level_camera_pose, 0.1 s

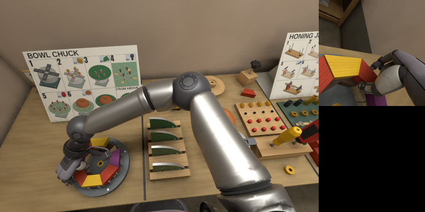R -259 531 101, -1 100 0, -65 0 -76, 16, tips 13 20 104, 13 59 105, 5 38 53, -8 36 47. Base. Head -6 54. Camera 1450, 0 81 58, 100 0 0
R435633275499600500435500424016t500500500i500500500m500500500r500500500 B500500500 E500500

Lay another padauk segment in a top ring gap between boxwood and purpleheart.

R435633275499600500435500424001t501508498i500491498
